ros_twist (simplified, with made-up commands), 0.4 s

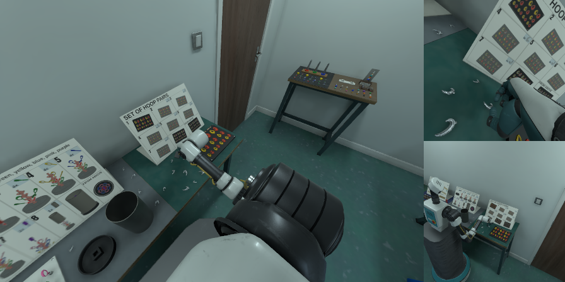R 468 -323 27, 0 0 -100, 100 -3 0, 4, tips 18 33 106, 18 61 108, 6 43 74, -10 40 66, -22 39 60. Base. Head -48 47. Camera 47 -64 664, 45 -51 -74, -75 -66 0

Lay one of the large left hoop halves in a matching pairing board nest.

twist: {linear: {x: 0.008, y: 0.004, z: -0.056}, angular: {x: 0.02, y: -0.01, z: -0.05}}
gripper: {position: 0.004}
thumb: {thumb_x: 0.000, thumb_y: 0.000, thumb_z: 0.000}
index: {index_x: 0.000, index_y: 0.000, index_z: 0.000}
middle: {middle_x: 0.000, middle_y: 0.000, middle_z: 0.000}
ring: {ring_x: 0.000, ring_y: 0.000, ring_z: 0.000}
little: {little_x: 0.000, little_y: 0.000, little_z: 0.000}
cmd_vel: {linear: {x: 0.000, y: 0.000}, angular: {z: 0.000}}
head: {pan: 0.00, tilt: 0.00}
